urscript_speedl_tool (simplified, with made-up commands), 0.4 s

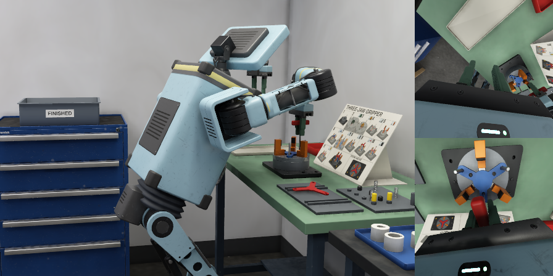R 386 324 2088, 0 100 0, -40 0 92, 18. L 240 180 2375, 0 100 0, 78 0 -63, 38. Base. Camera 487, 0 17 99, 100 -1 0

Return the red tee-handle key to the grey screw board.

right: speedl(in_tool([0.000, 0.000, -0.015, 0.00, 0.00, 0.00]), a=5)
right: rq_move(237)
left: speedl(in_tool([0.000, 0.000, 0.000, 0.00, 0.00, 0.00]), a=5)
left: rq_move(166)
set_base([0.000, 0.000, 0.000])
